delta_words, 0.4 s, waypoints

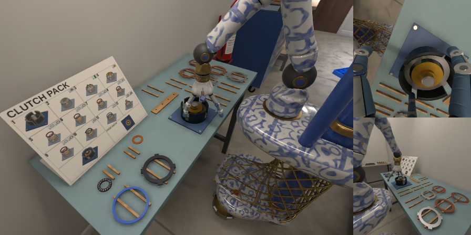R 113 542 622, 7 100 -6, -81 9 58, 142, tips 0 -93 141, 75 42 144, -74 42 144. Base. Camera 604, 0 69 72, 100 0 0

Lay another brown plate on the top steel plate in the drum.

R left 1 up 41 away 22 tipaway 0t500504502i502502498m498502498
